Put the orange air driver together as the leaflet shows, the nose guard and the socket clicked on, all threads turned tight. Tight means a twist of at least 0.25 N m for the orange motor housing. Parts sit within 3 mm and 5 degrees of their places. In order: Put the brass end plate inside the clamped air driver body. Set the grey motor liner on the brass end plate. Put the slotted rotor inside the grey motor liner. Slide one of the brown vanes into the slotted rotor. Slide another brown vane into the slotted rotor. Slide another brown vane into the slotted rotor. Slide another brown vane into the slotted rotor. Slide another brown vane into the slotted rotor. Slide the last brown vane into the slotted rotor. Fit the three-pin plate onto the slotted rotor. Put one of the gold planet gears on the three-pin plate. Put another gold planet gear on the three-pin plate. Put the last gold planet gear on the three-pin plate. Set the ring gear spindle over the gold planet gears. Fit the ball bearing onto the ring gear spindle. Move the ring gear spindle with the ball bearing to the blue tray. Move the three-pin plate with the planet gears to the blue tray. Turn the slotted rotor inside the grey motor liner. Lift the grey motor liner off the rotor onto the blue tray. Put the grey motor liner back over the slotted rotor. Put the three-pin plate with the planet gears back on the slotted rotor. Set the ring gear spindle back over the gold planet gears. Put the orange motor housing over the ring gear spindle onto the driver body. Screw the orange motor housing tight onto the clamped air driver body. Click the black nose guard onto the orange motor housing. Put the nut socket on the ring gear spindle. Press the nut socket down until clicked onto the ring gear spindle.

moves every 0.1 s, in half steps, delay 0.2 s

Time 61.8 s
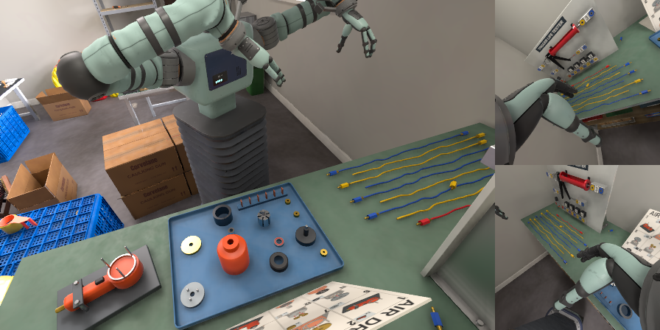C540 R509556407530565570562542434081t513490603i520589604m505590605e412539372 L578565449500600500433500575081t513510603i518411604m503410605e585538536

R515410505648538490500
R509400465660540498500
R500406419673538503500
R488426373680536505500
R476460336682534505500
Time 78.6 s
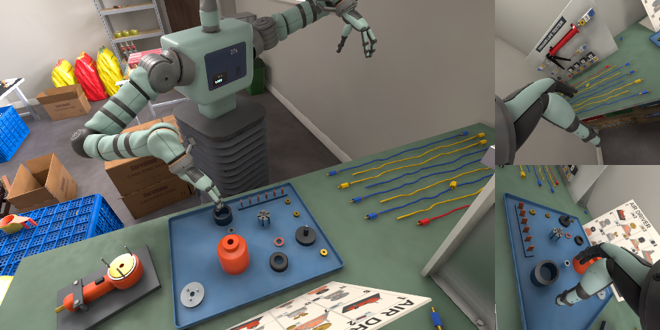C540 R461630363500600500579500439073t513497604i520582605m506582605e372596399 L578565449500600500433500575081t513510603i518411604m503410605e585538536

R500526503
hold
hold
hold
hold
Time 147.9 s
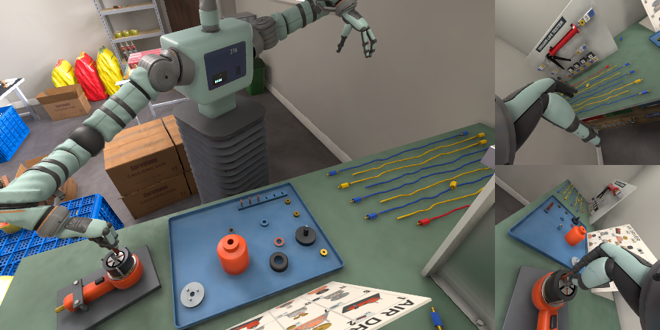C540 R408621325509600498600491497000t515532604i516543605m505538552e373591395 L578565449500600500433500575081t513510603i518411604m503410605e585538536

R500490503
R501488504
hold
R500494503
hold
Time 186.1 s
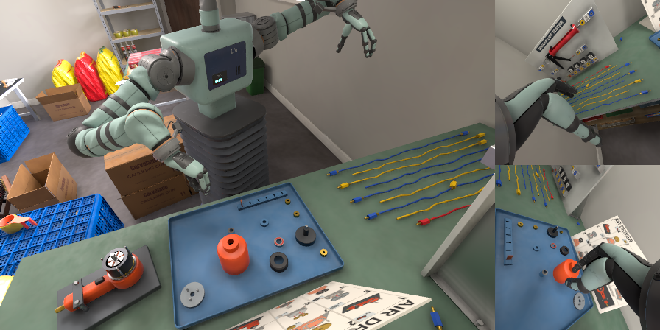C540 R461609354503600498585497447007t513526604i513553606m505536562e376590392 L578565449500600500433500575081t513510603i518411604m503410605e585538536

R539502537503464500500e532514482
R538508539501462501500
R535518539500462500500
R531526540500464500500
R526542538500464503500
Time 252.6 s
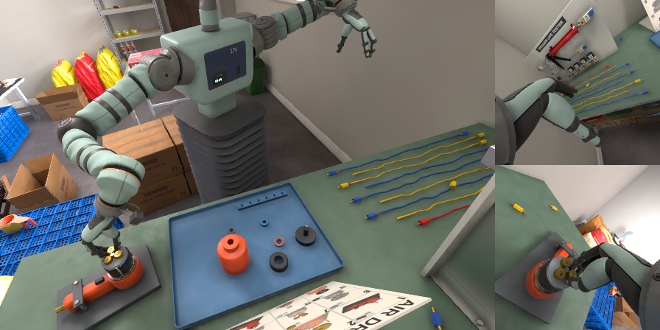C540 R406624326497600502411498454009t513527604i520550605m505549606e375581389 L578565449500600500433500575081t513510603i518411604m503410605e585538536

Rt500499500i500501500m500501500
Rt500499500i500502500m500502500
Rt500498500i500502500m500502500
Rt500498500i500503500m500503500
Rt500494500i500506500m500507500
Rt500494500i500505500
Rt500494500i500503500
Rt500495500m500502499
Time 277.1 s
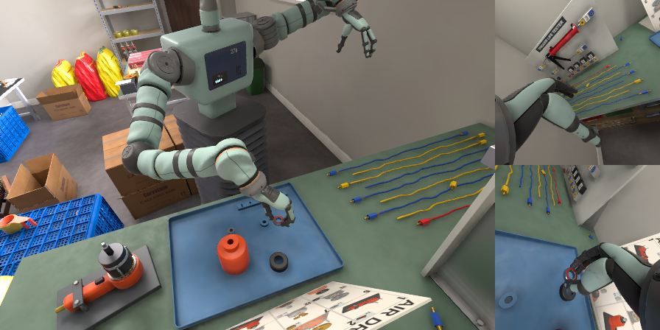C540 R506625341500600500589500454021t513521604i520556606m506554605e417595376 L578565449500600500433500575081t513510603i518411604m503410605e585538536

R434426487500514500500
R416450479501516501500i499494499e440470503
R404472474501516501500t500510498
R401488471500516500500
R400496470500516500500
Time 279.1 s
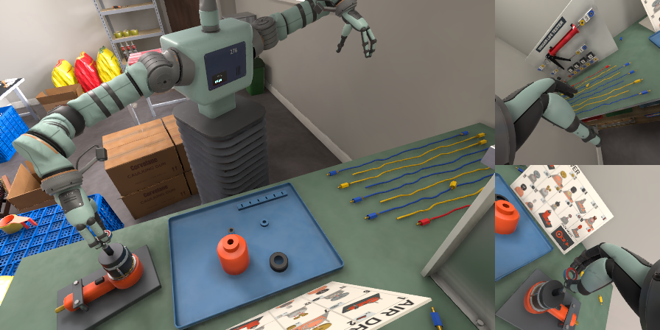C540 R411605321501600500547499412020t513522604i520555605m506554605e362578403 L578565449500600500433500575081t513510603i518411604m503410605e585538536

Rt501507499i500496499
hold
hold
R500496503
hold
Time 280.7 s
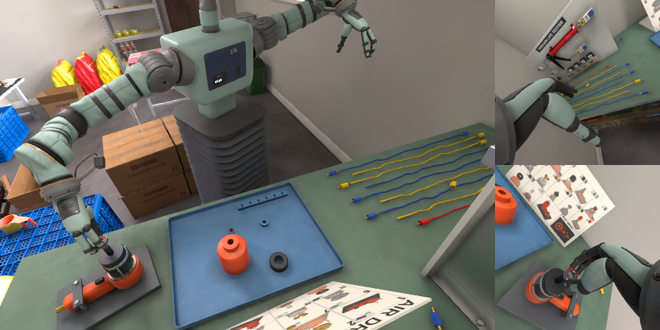C540 R407610322500600500545500411021t513522605i520556605m505554605e361581405 L578565449500600500433500575081t513510603i518411604m503410605e585538536

R500500503
R500502503
hold
R500502503t500507498m501498500
R500506503
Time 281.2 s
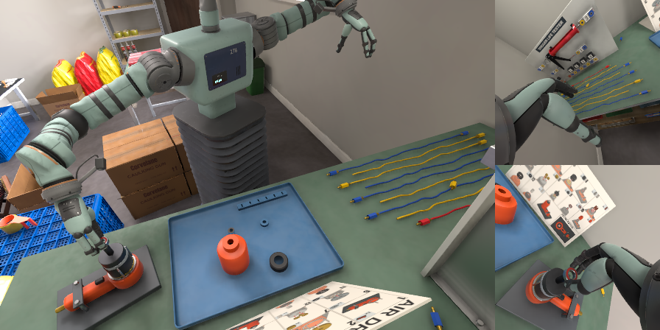C540 R407611322500600500545500411021t513522605i520556605m505554605e361581405 L578565449500600500433500575081t513510603i518411604m503410605e585538536

R500506503
R500504503
R500502503
R500500503
R500500503
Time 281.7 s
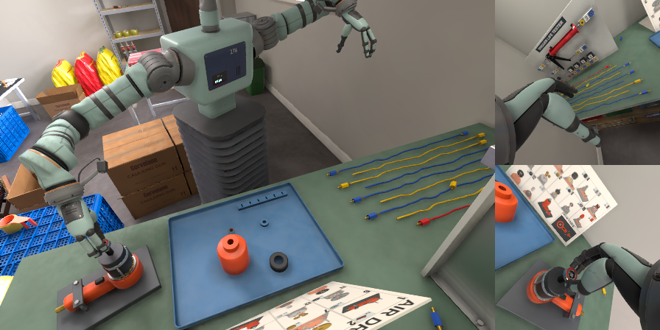C540 R407613322500600500545500411021t513522604i521556605m506555606e361582405 L578565449500600500433500575081t513510603i518411604m503410605e585538536

R500500503
R500502503
R500504503
R500506503
R500508503
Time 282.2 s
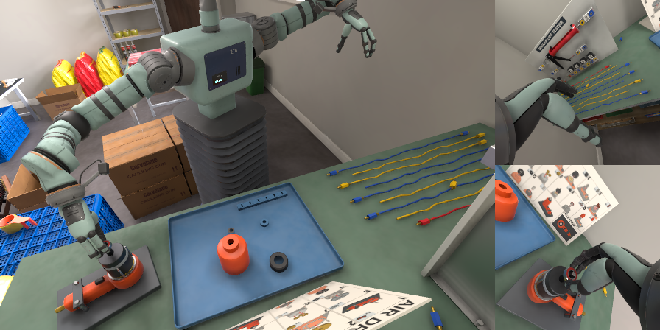C540 R407614322500600500545500411021t513522604i521556605m506555606e361583405 L578565449500600500433500575081t513510603i518411604m503410605e585538536

R500508503e504514502
R500508503
R500508503
R500506503
R500506503
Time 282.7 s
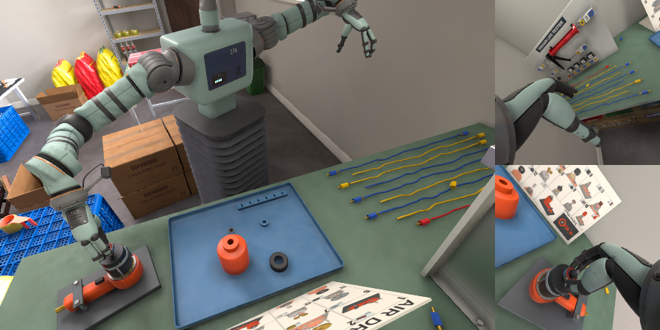C540 R407617322500600500545500411021t513522604i521556605m506555606e362586406 L578565449500600500433500575081t513510603i518411604m503410605e585538536

R500508503
R500506503
hold
hold
Rt502507499i498495499m500497499
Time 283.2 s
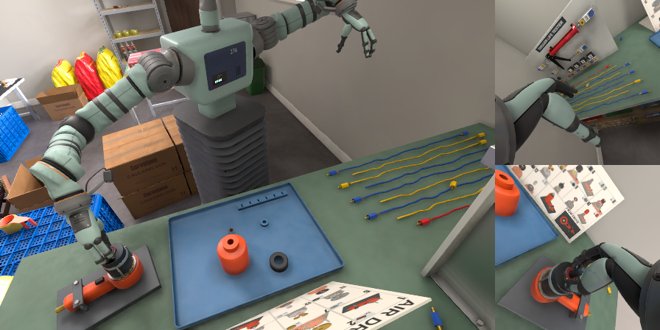C540 R407620322500600500545500411021t513522604i521556605m506555606e362587406 L578565449500600500433500575081t513510603i518411604m503410605e585538536

hold
hold
Rt500504499i500498499m500499499
Rt499500500i501500500m500501500
Rt499499500i501501500
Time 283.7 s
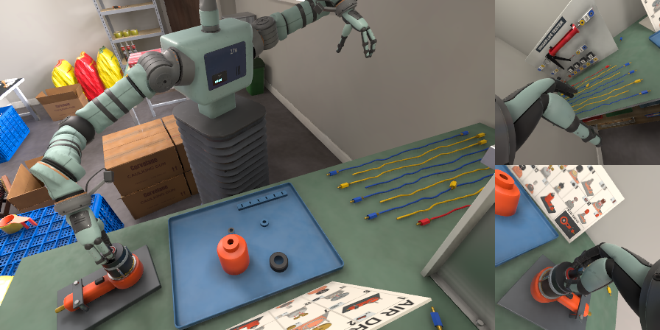C540 R407620322500600500545500411021t514521605i519556605m506554605e362587406 L578565449500600500433500575081t513510603i518411604m503410605e585538536

Rt499498500i500502500m500502500
Rt500498500i500502500m500503500
Rt500497500i500503500m500504500
Rt500492500i500508500m500510500
Rt500487500i500513500m500514500
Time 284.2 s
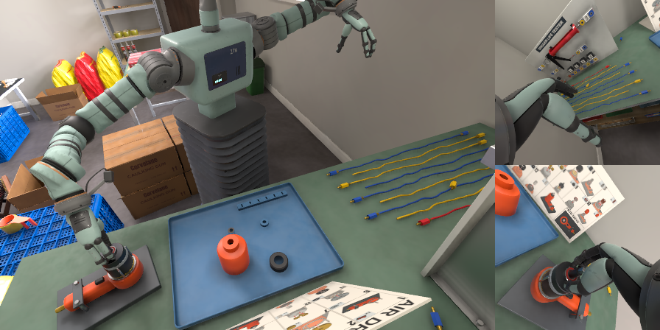C540 R407620322500600500545500411025t513519605i520558605m506557605e362587406 L578565449500600500433500575081t513510603i518411604m503410605e585538536

Rt500483500i500517500m500517500
Rt500484500i500516500m500518500
Rt500490500m500511500
hold
hold
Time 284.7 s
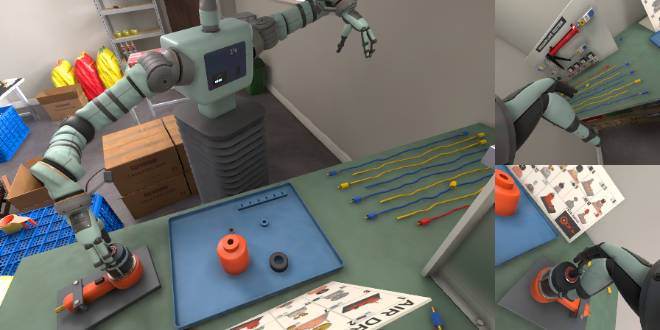C540 R407620322500600500545500411060t513503605i520576606m506576606e362587406 L578565449500600500433500575081t513510603i518411604m503410605e585538536

hold
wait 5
R501504504
R501512504
R500514503
R500510503
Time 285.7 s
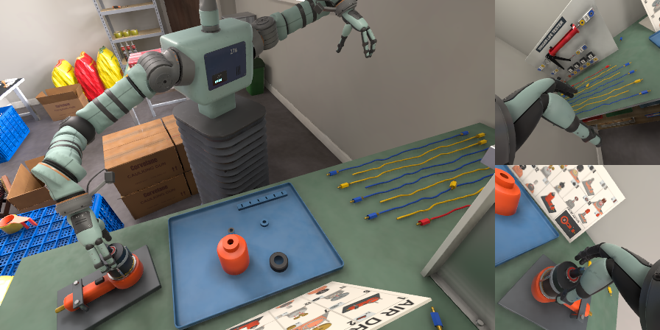C540 R408622322500600500545500411070t513498605i520580606m506581606e362588406 L578565449500600500433500575081t513510603i518411604m503410605e585538536

hold
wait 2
Rt500503500i500496500m500495500
hold
Rt500503500i500496500
Rt500503500i500496500m500495500
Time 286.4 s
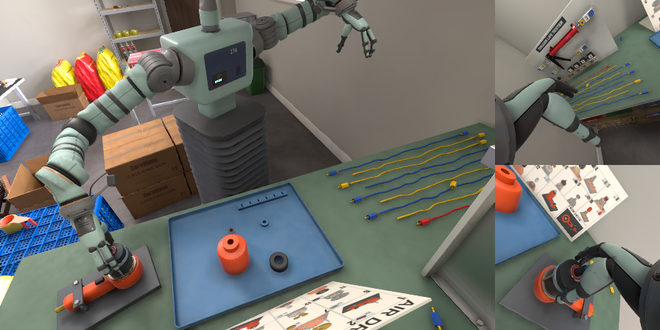C540 R408624322500600500545500411069t513498605i520580606m506580606e362589407 L578565449500600500433500575081t513510603i518411604m503410605e585538536

Ri500496500m500495500
Rt499503500i500496500m500495500
Ri500496500m500495500
Rt500503500i500496500m500495500
Ri500496500m499500500
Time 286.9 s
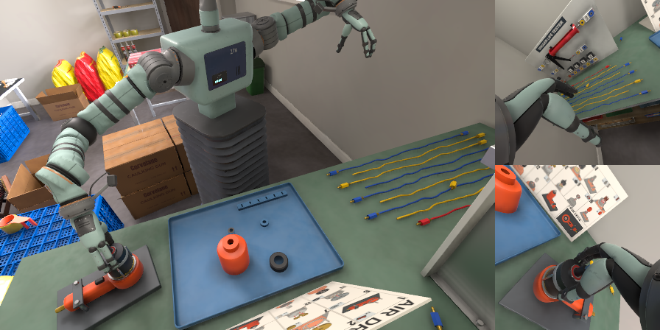C540 R408624322500600500545500411057t513503605i520573606m506572606e362589407 L578565449500600500433500575081t513510603i518411604m503410605e585538536

Rt500503500i500495500m500501500
Rt500498500i500501500m500499500
Rt500506500i499497500m500494499
Rt501515499i499493499m500490498
Rt501522498i499489499m500488497
hold
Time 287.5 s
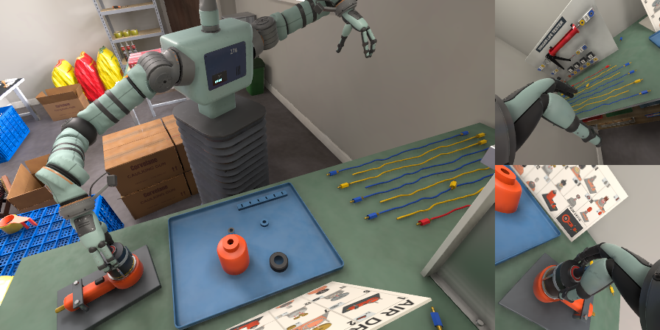C540 R408624322500600500545500411052t513505605i520570606m506569606e362589407 L578565449500600500433500575081t513510603i518411604m503410605e585538536

Rt501522497i499488498m499487497
hold
hold
Ri499489499
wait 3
R500494503
hold
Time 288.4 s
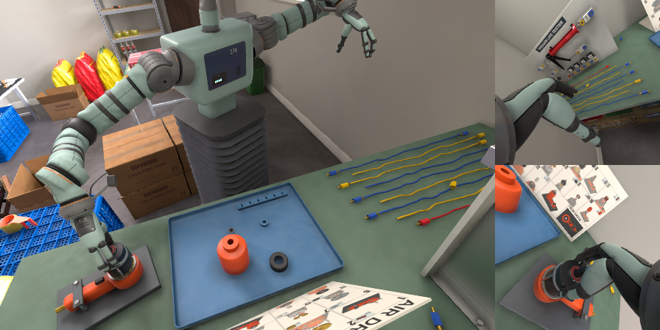C540 R408624322500600500545500411048t513507605i520567605m505567605e362589407 L578565449500600500433500575081t513510603i518411604m503410605e585538536

Rt500523497
hold
hold
R500490503
R500484503
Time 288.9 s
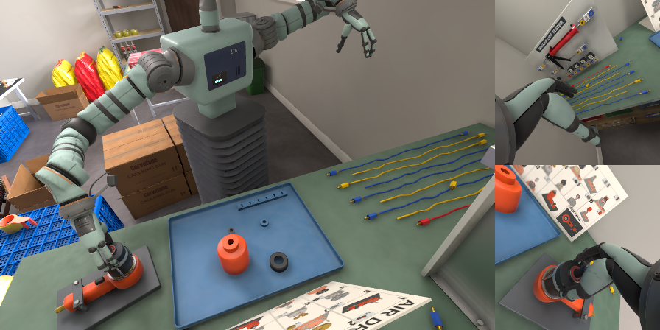C540 R408624322500600500545500411048t513506605i520567605m505567605e362589407 L578565448500600500433500575081t513510603i518411604m503410605e585538536

R500482503
R500482503
R500482503
R500482503
R500482503
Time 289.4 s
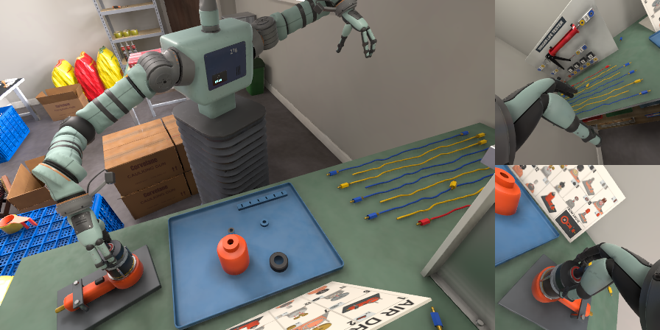C540 R408621322500600500545500411048t513506605i520567605m505567605e362588406 L578565448500600500433500575081t513510603i518411604m503410605e585538536

R501484504
R501488504t499523497m501489498
hold
hold
hold
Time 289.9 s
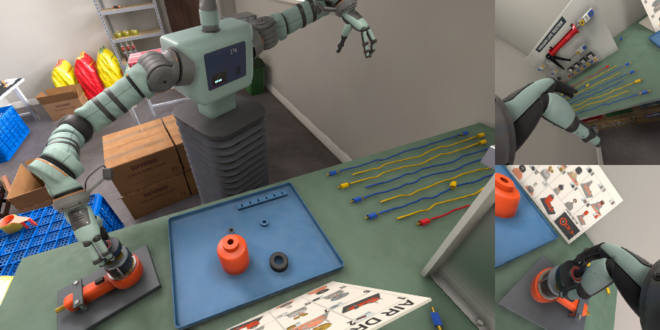C540 R408619322500600500545500411048t512507605i520567605m505567605e362586406 L578565448500600500433500575081t513510603i518411604m503410605e585538536

Rt502522497m499488497
hold
hold
R515482502
R534470499t503522497
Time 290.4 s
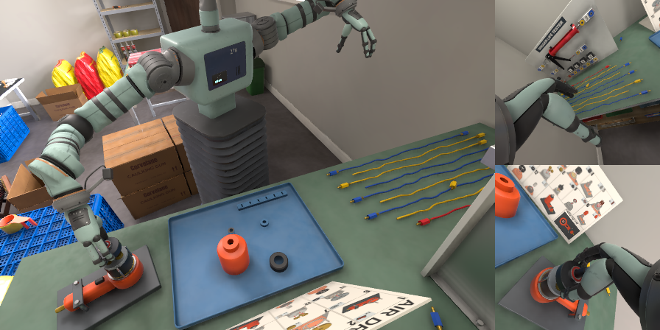C540 R408619322500600500545500411048t511507605i520567605m505568606e362586406 L578565448500600500433500575081t513510603i518411604m503410605e585538536

R560472497
R581480497
R591488496e536492454
R595494495
R595506495
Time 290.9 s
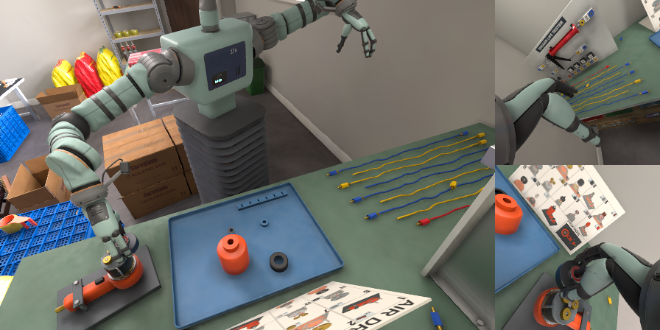C540 R422614321500600500545501410048t512507605i520567605m505568605e365581399 L578565449500600500433500575081t513510603i518411604m503410605e585538536

R591522496500500497500
R575546497
R558568499
R535582500
R515588502
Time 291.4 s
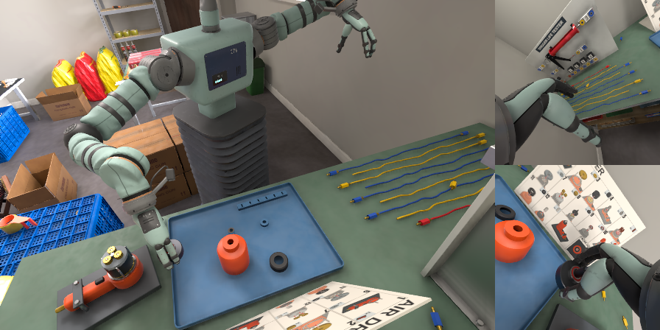C540 R446623319500600501544501410048t512507605i520567605m505568605e378585388 L578565448500600500433500575081t513510603i518411604m503410605e585538536

R506586503e520558517
R500576503
R498556504
R498536504
R500518503
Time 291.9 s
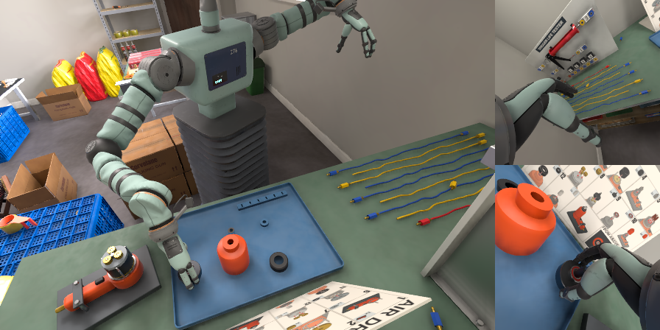C540 R449646319500600501545501411048t512507605i520567605m505568605e385599390 L578565449500600500433500575081t513510603i518411604m503410605e585538536

hold
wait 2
R499496501
R499500501
R500500503
R500500503
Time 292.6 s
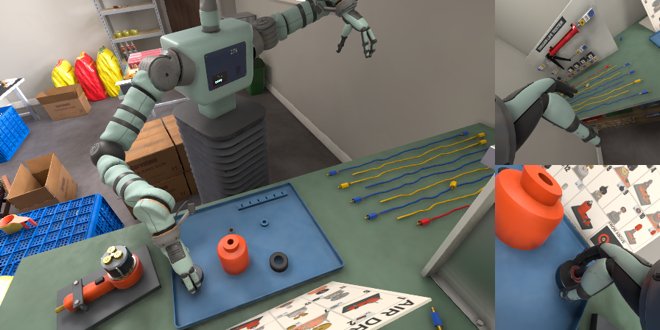C540 R449650319501600501545500411048t512507605i520567605m505568605e386602391 L578565449500600500433500575081t513510603i518411604m503410605e585538536

hold
R500498503
hold
hold
R499496501t502517498i499492499m500491498
